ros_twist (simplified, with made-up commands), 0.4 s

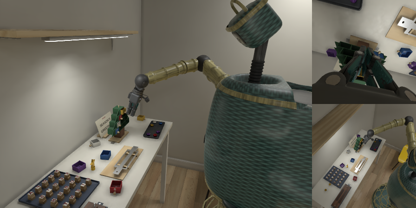R 723 -267 197, 31 3 -95, -10 100 0, 3. Base. Camera 106 846 722, 35 -87 -34, -92 -38 3

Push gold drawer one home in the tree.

twist: {linear: {x: 0.025, y: 0.004, z: -0.001}, angular: {x: 0.00, y: 0.00, z: 0.00}}
gripper: {position: 0.007}
cmd_vel: {linear: {x: 0.000, y: 0.000}, angular: {z: 0.000}}
